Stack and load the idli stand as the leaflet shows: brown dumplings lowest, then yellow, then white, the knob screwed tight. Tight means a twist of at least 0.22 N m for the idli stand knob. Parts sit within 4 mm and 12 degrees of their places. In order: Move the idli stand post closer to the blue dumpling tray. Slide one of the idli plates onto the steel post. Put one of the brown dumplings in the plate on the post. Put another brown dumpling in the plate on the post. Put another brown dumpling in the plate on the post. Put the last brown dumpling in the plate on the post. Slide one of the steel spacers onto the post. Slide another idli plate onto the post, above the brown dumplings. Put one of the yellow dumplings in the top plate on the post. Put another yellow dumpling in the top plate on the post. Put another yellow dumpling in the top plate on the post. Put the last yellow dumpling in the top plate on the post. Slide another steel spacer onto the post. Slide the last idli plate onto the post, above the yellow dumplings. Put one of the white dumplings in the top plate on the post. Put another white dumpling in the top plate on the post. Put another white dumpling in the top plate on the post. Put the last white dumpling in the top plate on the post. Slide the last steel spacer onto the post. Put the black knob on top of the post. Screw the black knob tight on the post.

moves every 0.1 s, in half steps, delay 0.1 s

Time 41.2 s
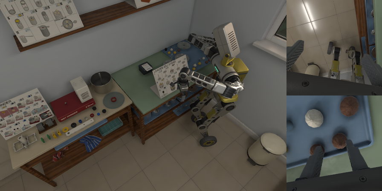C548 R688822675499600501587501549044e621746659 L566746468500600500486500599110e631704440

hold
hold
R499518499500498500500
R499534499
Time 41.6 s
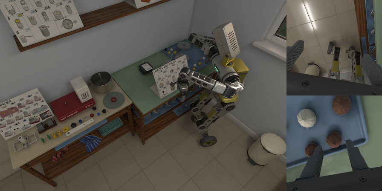C548 R690822676500600500588500547044e622746660 L566746468500600500486500599110e631704440

R499538499
R500532500500500500497
R500522500500500500496
R500510500
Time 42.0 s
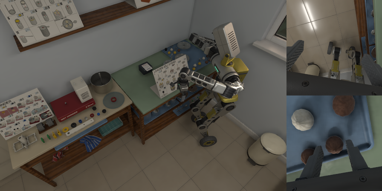C548 R689829676500600500588500548044e625746661 L566746468500600500486500599110e631704440

R500504500500500500497
hold
R500500500500500500497
hold
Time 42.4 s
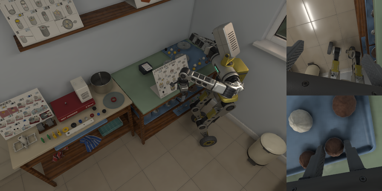C548 R689830676500600500588500548037e625746661 L566746468500600500486500599110e631704440

R500500500500500500497
hold
hold
Re503494503
R500500500500500500497e507482504 Le501500501
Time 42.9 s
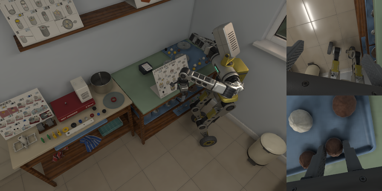C548 R689830676500600500588500548032e625746661 L566746468500600500486500599110e631704440

R500500500500500500496e514474505
R500500500500500500508e514474505
Re510474504
R500500500500500500508e513476504
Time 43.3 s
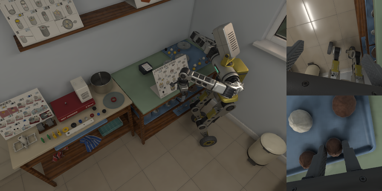C548 R689830676500600500588500548030e627741662 L566746468500600500486500599110e631704440

Re513476504
hold
hold
hold
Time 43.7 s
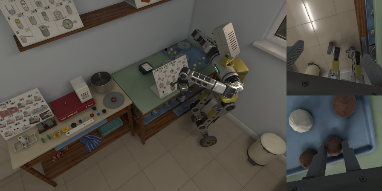C548 R689830676500600500588500548029e630737663 L566746468500600500486500599110e631704440

hold
R497470500
R493440499
R468430490500496500500
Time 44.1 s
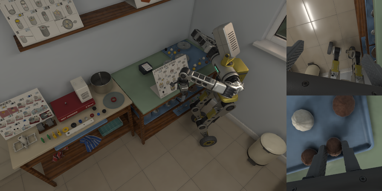C548 R689826676500600500588500548029e629737662 L566746468500600500486500599110e631704440

R440442483500494500500
R414466478499494499500e430460443
R404488474497492500500
R400500473499492501500
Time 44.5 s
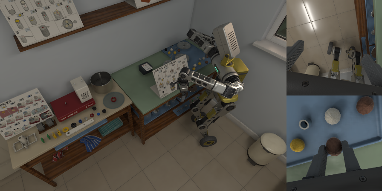C548 R675816672500600500586500551029e615730653 L566746468500600500486500599110e631704440

R400502473500492500500
R398504471500492500500
R398502471499492501500
R400502473499492501500
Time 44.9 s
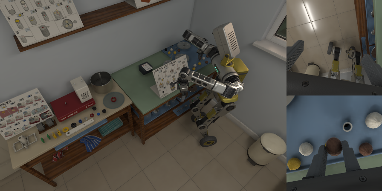C548 R653816666500600500582500557029e602724637 L566746468500600500486500599110e631704440

R400502473500492500500
R400502473500492500500
R400502473500492500500
R400502473500492500500
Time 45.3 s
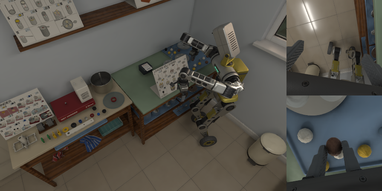C548 R631817660500600500579500561029e593720618 L566746468500600500486500599110e631704440

R400502473499492501500
R398502471499490501500
R398504471499490501500e495500438
R400504473500492500500e496504442
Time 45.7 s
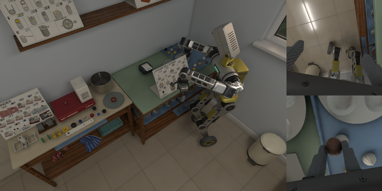C548 R610817654500600500574500567029e589720601 L566746468500600500486500599110e631704440

R398502474501492501500e497510448
R400508473500492500500e495518458
R408518475499494501500
R439532484499496501500
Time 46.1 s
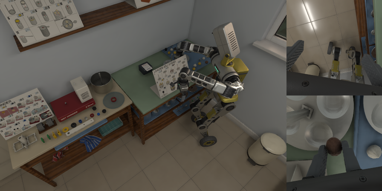C548 R591818649501600500571500571029e588722590 L566746468500600500486500599110e631704440

R471540493
R493536499
R499522501501500501500
R500510500
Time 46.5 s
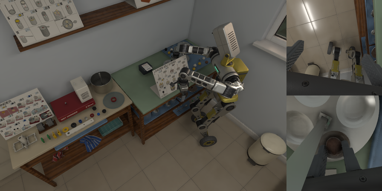C548 R582826646500600499570500572029e587728589 L566746468500600500486500599110e631704440

hold
hold
hold
R501500501500500500510
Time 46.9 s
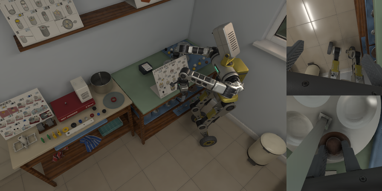C548 R582827646500600500569500572029e587729589 L566746468500600500486500599110e631704440

R501500501500500500509
R500500500
hold
R504486501500498500500
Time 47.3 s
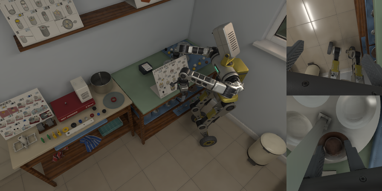C548 R582827646500600500569500572038e587729589 L566746468500600500486500599110e631704440

R512460505500496500500
R535452516500488500500e510460509
R569468531500474500500e510460536
R592490542500466500500e507474558
